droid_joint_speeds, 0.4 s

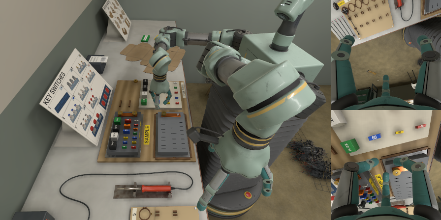R joints 86 30 -85 107 -131 116 92, 470 -114 87, 0 0 -100, -58 81 0, 40, tips 0 -27 146, 24 14 146, -24 14 147. L joints 114 -10 75 86 -59 -141 61, 430 439 353, 0 0 -100, 0 -100 0, 142, tips 0 82 147, 71 -41 147, -71 -41 147. Torso joints 306. Base. Camera 617 605 754, -17 -69 -70, -98 21 4

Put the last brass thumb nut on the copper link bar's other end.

[0.25, 0.36, -0.36, -0.16, 0.32, -0.36, -2.23, 0.72, 0.000, 0.000, 0.000, 0.000, 0.000, 0.000, 0.000, 0.000, 0.000, 0.00, 0.00, 0.00, 0.00, 0.00, 0.00, 0.00, 0.00, 0.000, 0.000, 0.000, 0.000, 0.000, 0.000, 0.000, 0.000, 0.000, 0.000, 0.000, 0.000, 0.000]
